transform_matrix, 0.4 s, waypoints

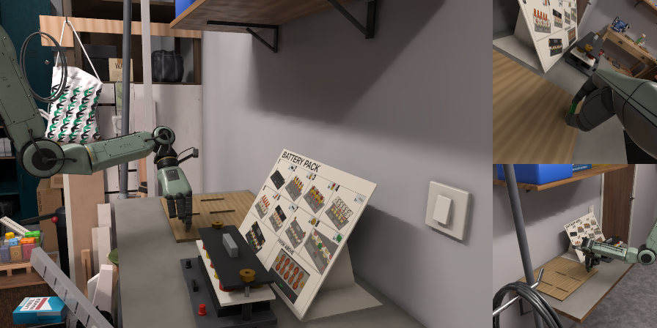R 458 -301 45, 11 -9 -99, -66 -75 -1, 14, tips 19 33 149, 20 79 150, 8 53 89, -13 48 80. Base. Camera -422 -1006 453, 85 49 -20, 50 -87 2
matrix: 0.744 -0.659 0.108 0.458 -0.654 -0.752 -0.086 -0.301 0.138 -0.006 -0.990 0.045; gripper: 0.014; thumb: 0.019 0.033 0.149; index: 0.020 0.079 0.150; middle: 0.008 0.053 0.089; ring: -0.013 0.048 0.080
base: 0.000 0.000 0.000

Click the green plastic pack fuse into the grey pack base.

matrix: 0.745 -0.658 0.108 0.456 -0.652 -0.753 -0.090 -0.302 0.141 -0.003 -0.990 0.065; gripper: 0.000; thumb: 0.021 0.053 0.143; index: 0.024 0.060 0.145; middle: 0.008 0.053 0.084; ring: -0.013 0.048 0.075
base: 0.000 0.000 -0.001
